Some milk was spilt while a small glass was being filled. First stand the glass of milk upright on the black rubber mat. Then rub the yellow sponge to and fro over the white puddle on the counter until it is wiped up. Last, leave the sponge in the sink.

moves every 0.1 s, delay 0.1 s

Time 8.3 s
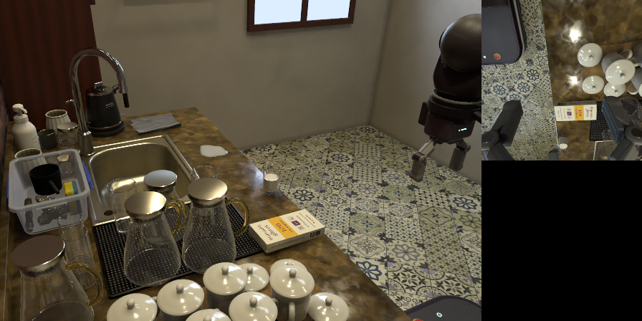C528 R570577384500600500409500458070e591528399

hold
R497500504499502502500
R493500511498505505500
R486499522497511511500
R479496533496516517500
R470493541493521521500
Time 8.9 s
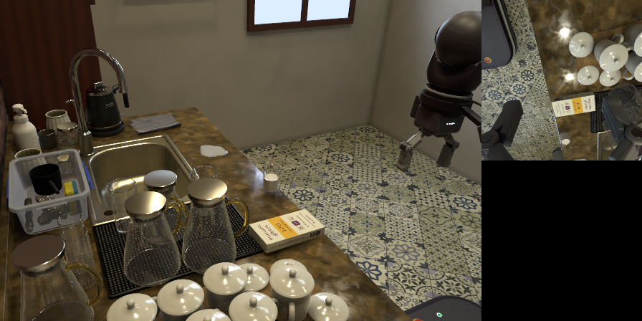C528 R565576393484599497405484472070e594528408

R461489545491523523500
R455486546489523523500
R452484544488523521500
R452482544487521519500
R454482546486520518500
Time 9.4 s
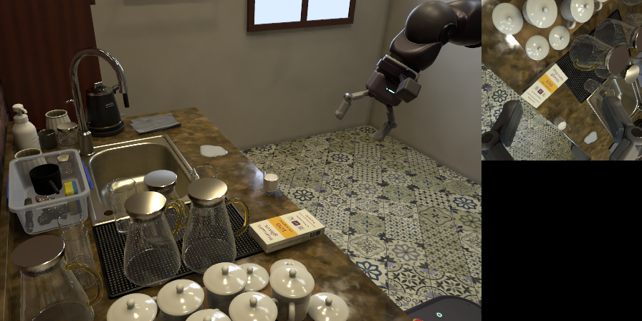C528 R542569417447584493416448517070e591528430

R458481550485519516500
R463481553485518515500
R468482556484517513500
R472482558482516512500
R476483561481515511500
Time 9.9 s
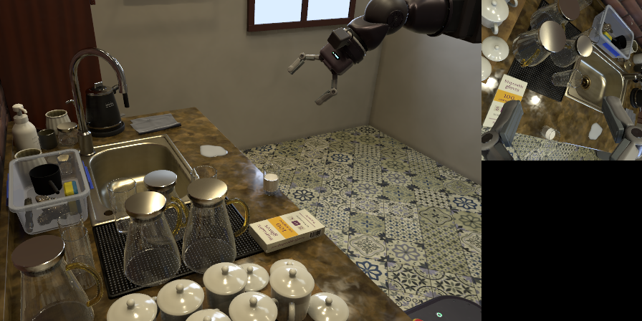C528 R523560446425565492443442558070e585528453

R481483562481515510500
R487484563480515509500
R491486564479515507500
R497488565478515506500
R503489566476515505500
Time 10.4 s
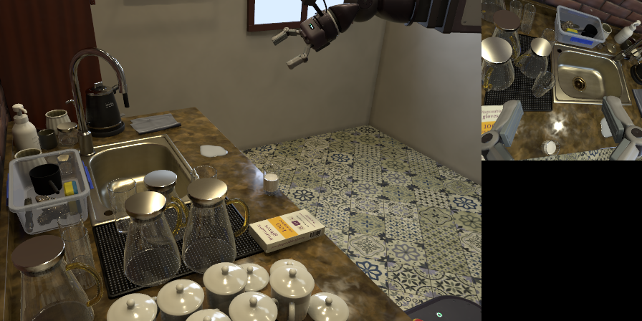C528 R518553480414550492470464588070e585528481

R508491561476514503500
R512493553478512502500
R511496540482510501500
R509498527487507500500
R505499515493504500500
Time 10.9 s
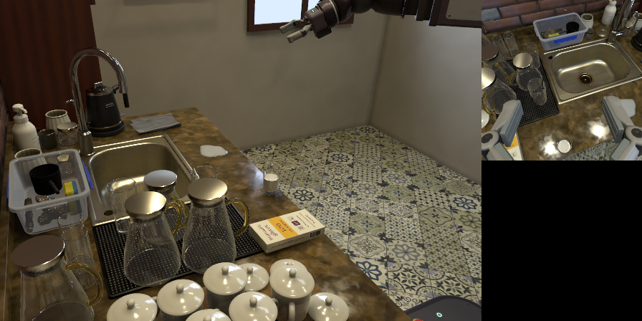C528 R523550505411544492490498599070e591528500

hold
hold
hold
hold
R500503500e500504500
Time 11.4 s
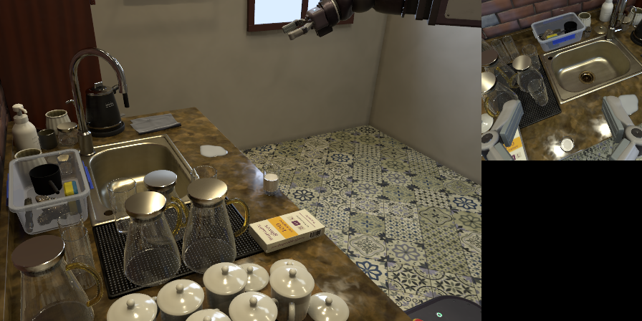C528 R524550506410544492491500600070e591528501

R500507500e500508500
R500511500e500512500
R500515500e500515500
R500518501e500518500
R500521501e499520500
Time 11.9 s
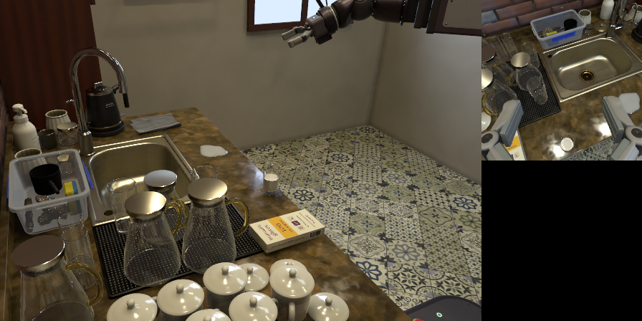C528 R524556506410544492491500600070e591535501

R500524500e499521500
R500527500e498522500
R500528500e498522500
R500527500e499522500
R500526500e499522500
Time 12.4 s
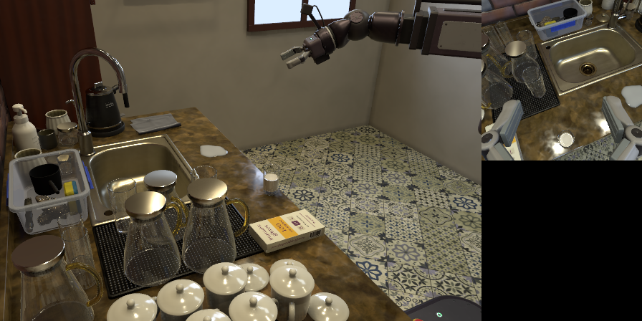C528 R524569506411546492491500600070e591547501

R500525500e499522500
R500524500e500522500
R500526500e499522500
R500526500e499522500
R499526500e499522500
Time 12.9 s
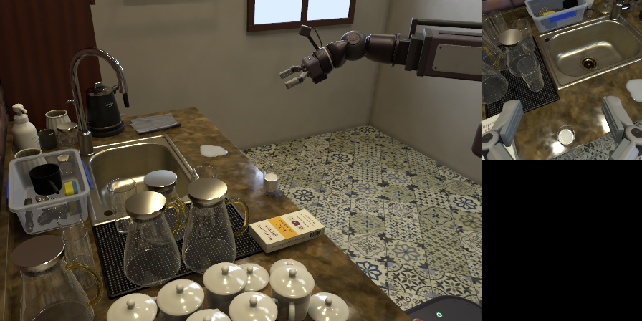C528 R524582506411546492491500600070e591560501

R500526501e499522500
R500526501e500522500
R500524500e500522500
R500525500e500522500
R500525500e500522500
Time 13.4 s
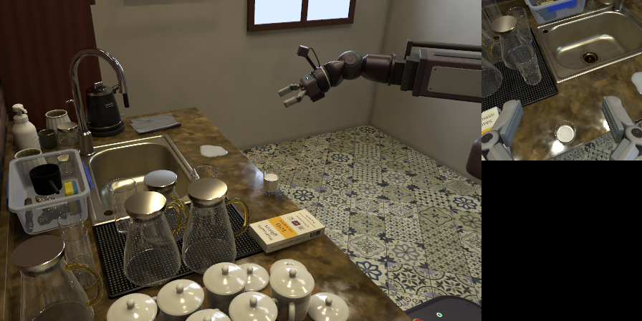C528 R524594506411545492491500600070e591572501

R500526500e500522500
R500526500e500522500
R500526500e500522500
R500525500e500522500
R500525500e500522500
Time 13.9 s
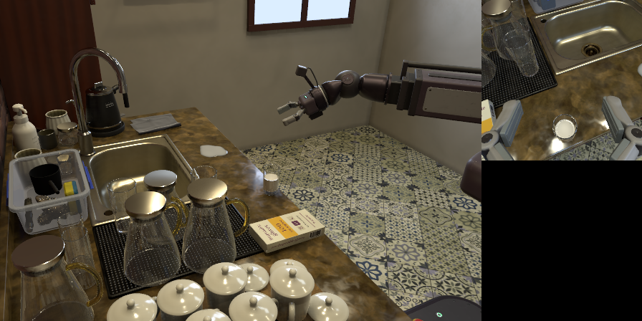C528 R524607506411546492491500600070e591585501

R500525500e500522500
R500526501e500522500
R500525501e500522500
R500525500e500522500
R500526500e500522500
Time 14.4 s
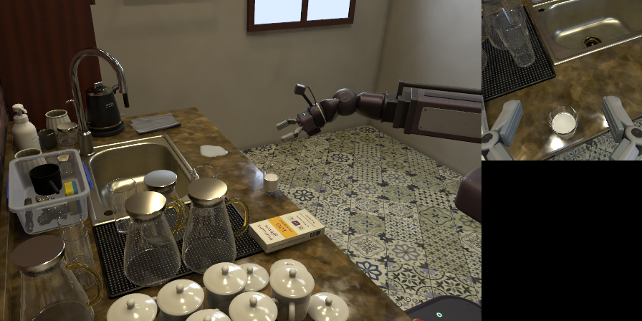C528 R524619506411545492491500600070e591597501

R500525500e500522500
R500525500e500522500
R500525500e500522500
R500525500e500522500
R500524500e500522500
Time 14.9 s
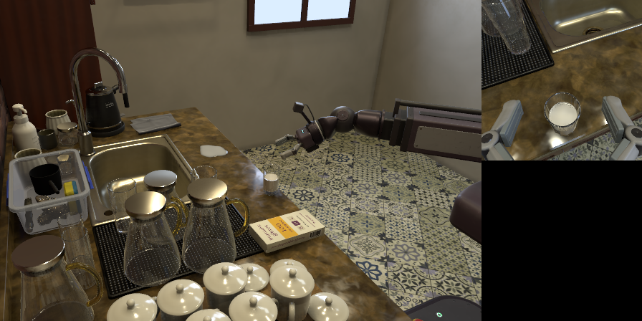C528 R524632506411545492491500600070e591610501

R500521500e501522500
R500517500e501520500
R500513500e501514500
R500508500e500508500
R500504500e500504500
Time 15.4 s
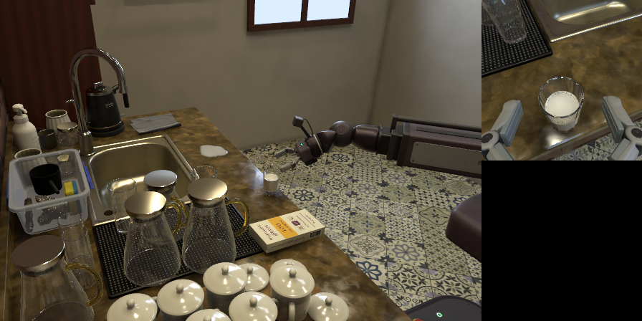C528 R524640506410544492491500600070e591619501

hold
hold
R498503500500500498500
R496508500500500495500
R493512500501500492500
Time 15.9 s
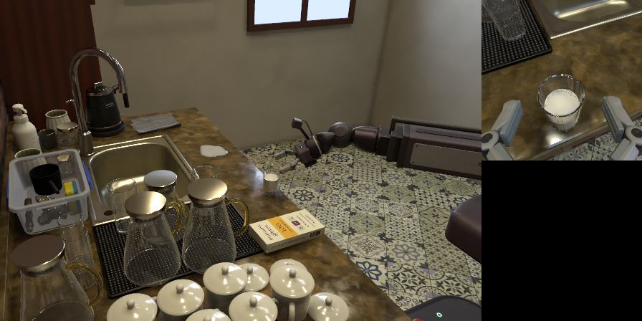C528 R523642506412547492491500600070e589619501

R491515499501500490500
R490516499501500489500
R491516499501500489500
R493512499501500491500
R495509499501500494500
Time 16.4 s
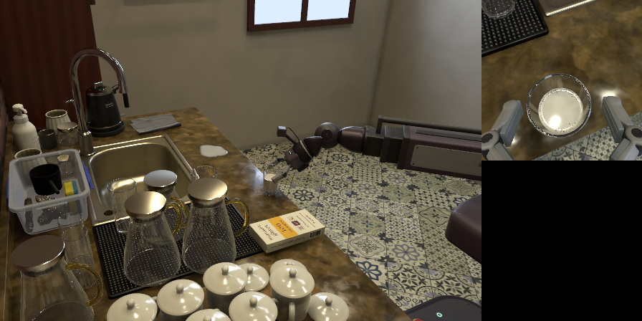C528 R518649506422562493491500600070e580619501

hold
R499502500500500498500
hold
R500499500500500500471
hold
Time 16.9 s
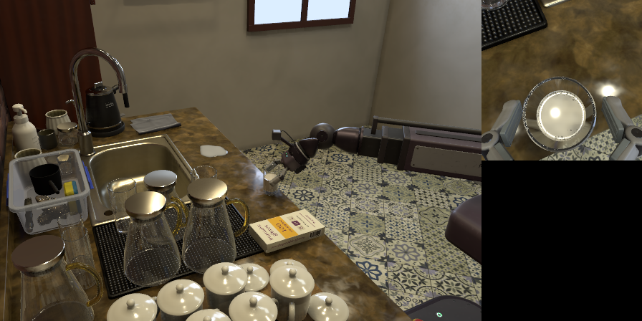C528 R517651506424565493491500600068e579619501

hold
hold
hold
hold
hold
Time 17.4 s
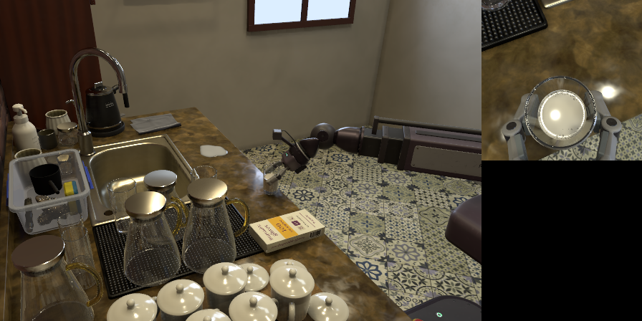C528 R518651506424564493491500600045e579619501

R499500500500500499495
hold
hold
hold
hold
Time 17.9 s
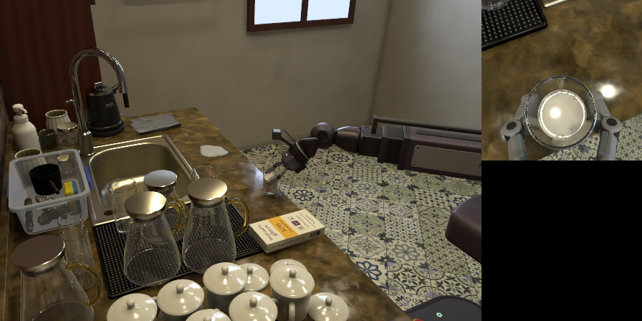C528 R517651506424565494491500600045e578619501

hold
R500498501
R500492501e500492500
R500485500e500486500
R500483500e500484500
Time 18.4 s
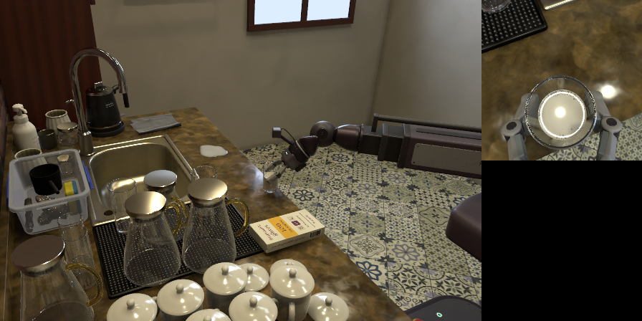C528 R517647506424565493491500600045e578616501

R500488500e500489500
Re500497500
hold
hold
hold
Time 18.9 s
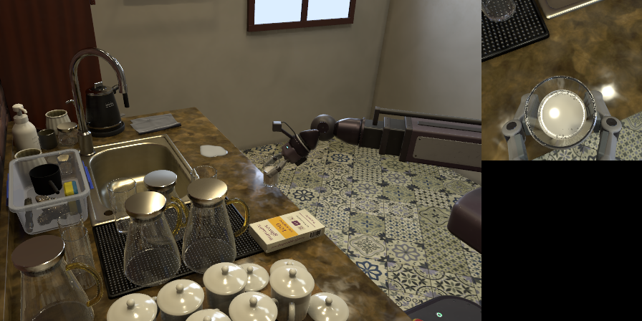C528 R517645506424565493491500600045e578613501

R497500496
R493500492500499500500
R488500486500497500500
R484500480500496500500
R479500474500495500500
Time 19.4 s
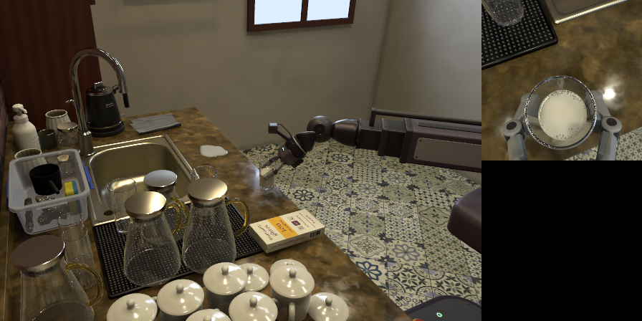C528 R512645500425565491488500599045e574613497

R474500469500495500500
R472500466500494500500
R473500465499494501500
R477499465499495501500
R481499466500497500500
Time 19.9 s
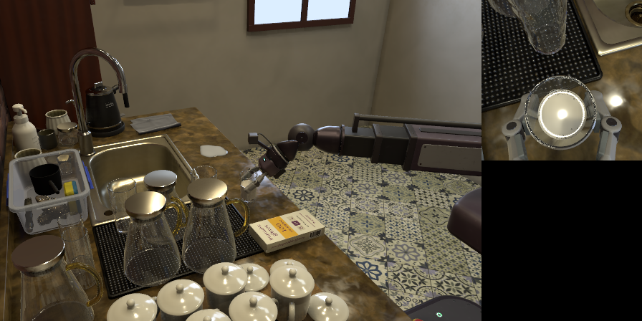C528 R498645482425564484478500598045e560613486

R486499467500498500500
R489499468
R491500470
R493500474
R496500481
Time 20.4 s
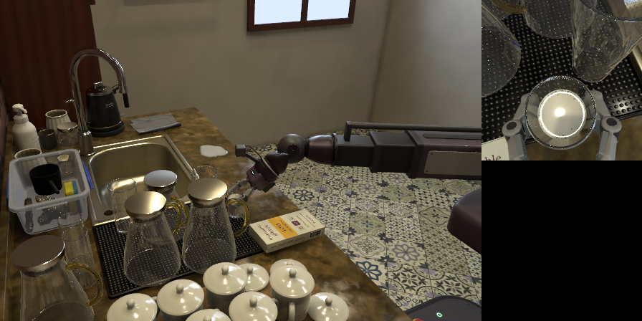C528 R492645465426565483477500597045e553613473

R497499487
hold
R500500498
hold
R500500500
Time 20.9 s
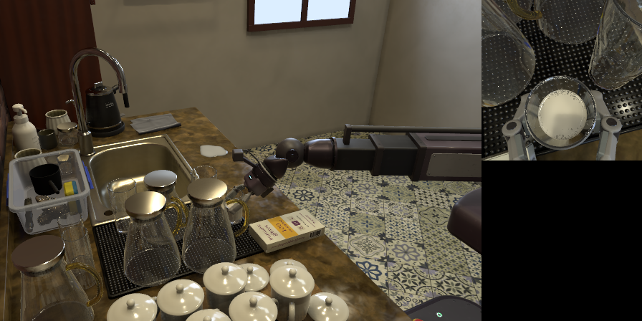C528 R491645462426564482477500597045e553613470

hold
R500504501e500504501
R500510500e500510501
R500513500e500512500
R500508500e500508500
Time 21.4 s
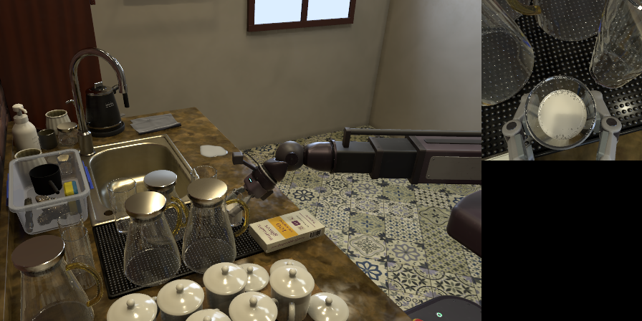C528 R491648462426564482477500597045e552617470

hold
hold
R500501500500500499516
hold
hold
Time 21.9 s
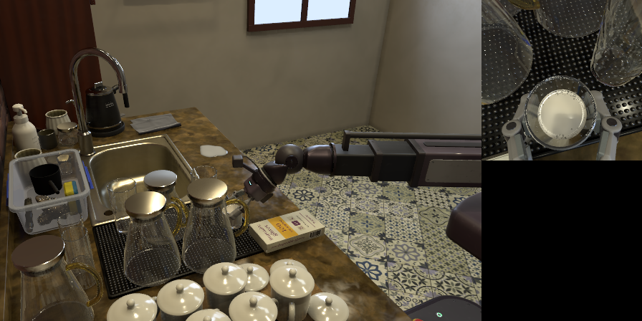C528 R491649462426565482477500597051e552617470

hold
hold
hold
hold
hold
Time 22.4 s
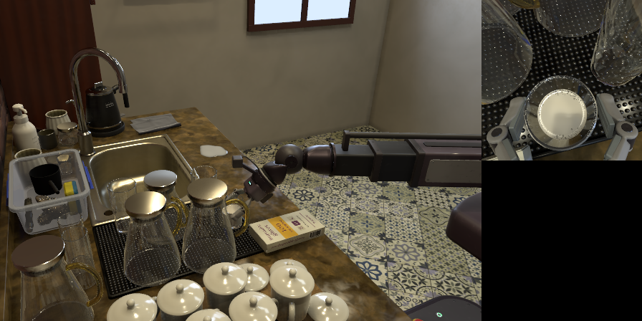C528 R491649462426565482477500597061e552617470

R500499500
R500495500e500496501
R500489501e500489501
R500481501e500482501
R500476500e501478500
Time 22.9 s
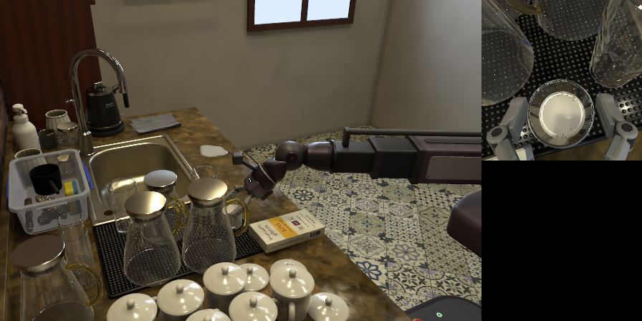C528 R491645462426565482477500597061e552613470

R500471500e503477500
R500470500e503478501
R500473500e502478501
R500474500e500478500
R500475500e500478500
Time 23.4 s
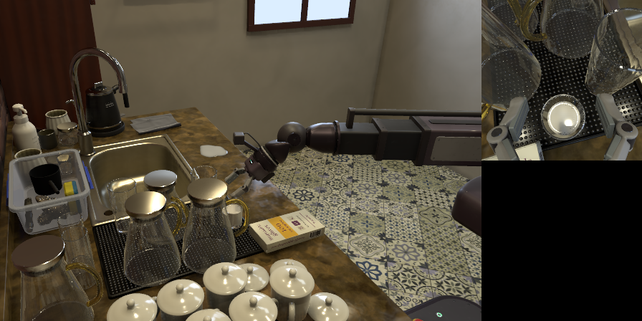C528 R491631462425563482477500597061e553600470

R500474500e501478500
R500473500e501478501
R500474500e500478501
R500479501e499478500
R500486501e498483500
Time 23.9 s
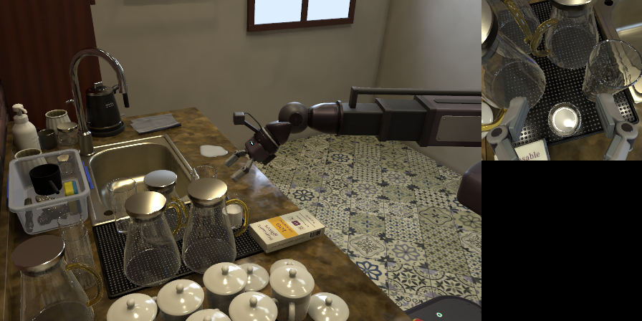C528 R491619462425564482477500597061e553588470

R500494500
hold
hold
hold
R499499500500500500509
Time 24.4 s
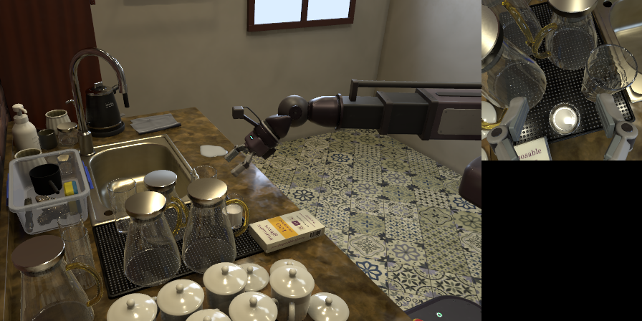C528 R491618462426565482477500597061e552586470

R493499501500499500500
R484498503500499501500
R471498505500499501500
R461497507499498502500
R453496508499497502500
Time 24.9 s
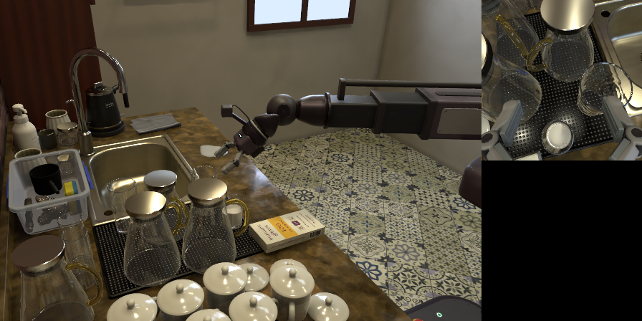C528 R480617464425563480475500597070e541586472

R449496508499497502500
R448496508499497503500
R449496509499497503500
R449497509499497503500
R448497508499497503500
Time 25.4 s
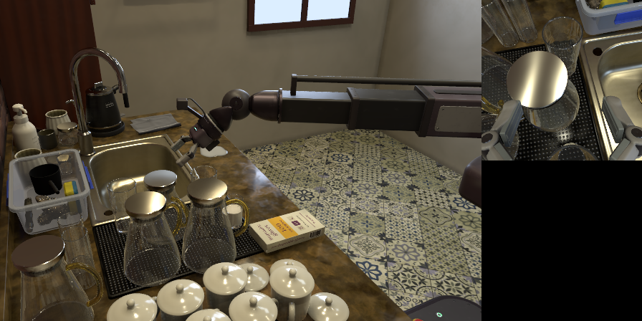C528 R452615469424560475469500595070e514586479

R448497508500497502500
R449497509500498502500
R449497509500498501500
R448498509500497501500
R448499509500497501500
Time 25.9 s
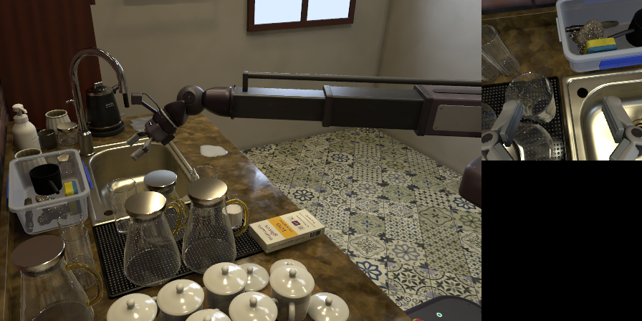C528 R424614474424558471464500593070e486586485

R449500509499497500500
R449501508500497500500
R449501508500497500500
R452501507500498499500
R457501507501498499500
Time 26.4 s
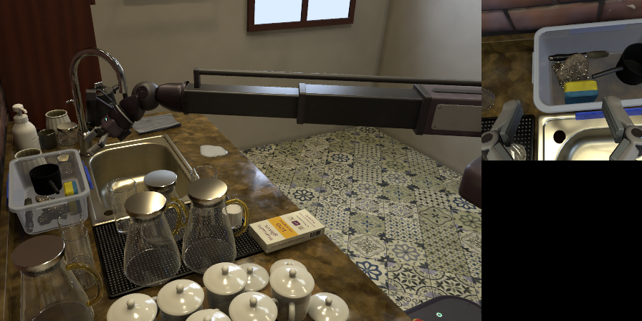C528 R396614479426558467459500591070e458586492

R468500506
R479500504500499500500
R491499502
hold
hold
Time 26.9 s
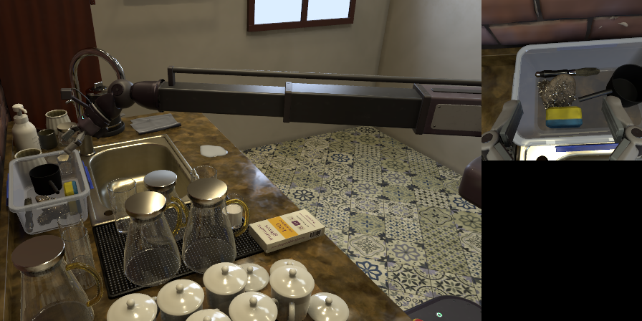C528 R386615481427558466458500591070e447586494

hold
R500500500
R500502500501500499500
R499504499502500497500
R498508499503500494500
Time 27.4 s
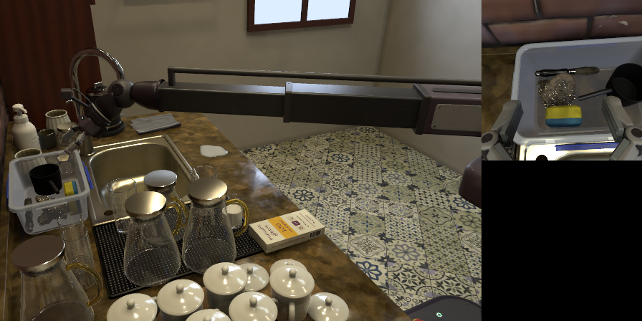C528 R386615481428560466458500591070e447586493

R496513498504500490500
R496516498505500488500
R496517497506500488500
R497514498506500490500
R498509498504500492500
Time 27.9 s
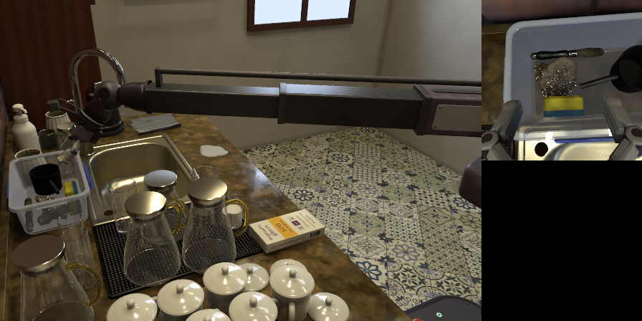C528 R384623480441576472458500591070e438586490

R499505499502500495500
hold
hold
hold
R500500501
